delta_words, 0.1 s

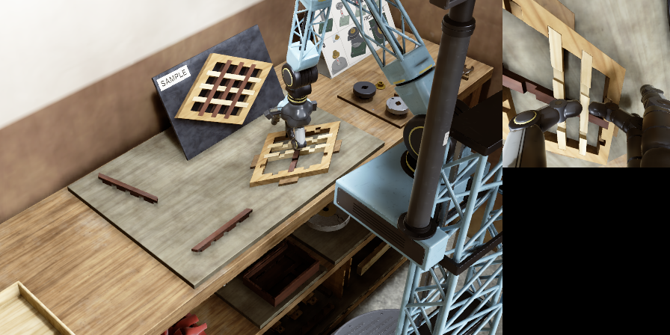R 135 1407 1822, -3 99 13, -27 -13 95, 9, tips 0 -19 158, 30 101 174, 0 13 160, -30 95 176. Camera 1450, 0 64 77, 100 0 0

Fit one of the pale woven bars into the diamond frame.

R right 0 tipaway 0 open 7t500495500i500499500m500503500r500500500
